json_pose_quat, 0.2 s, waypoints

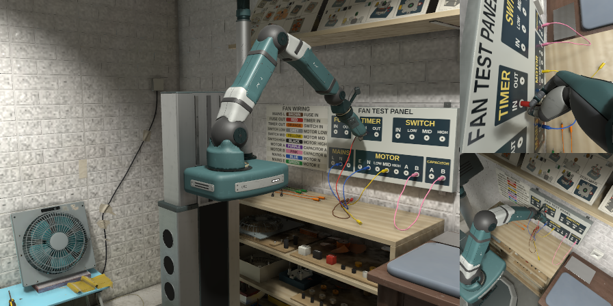R 99 664 307, -41 84 -35, 64 0 -77, 0, tips 11 35 124, 18 46 121, 6 44 73. Base. Camera 1015 -829 457, -75 65 -14, 66 75 -1
{"arm": {"position": [0.099, 0.664, 0.307], "rotation": [0.570, -0.706, -0.418, -0.046], "gripper": 0.000, "thumb": [0.011, 0.035, 0.124], "index": [0.018, 0.046, 0.121], "middle": [0.006, 0.044, 0.073]}, "base": [0.000, 0.000, 0.000]}

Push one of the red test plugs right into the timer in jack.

{"arm": {"position": [0.105, 0.655, 0.308], "rotation": [0.566, -0.711, -0.415, -0.046], "gripper": 0.021, "thumb": [0.015, 0.022, 0.124], "index": [0.015, 0.076, 0.125], "middle": [0.006, 0.044, 0.074]}}
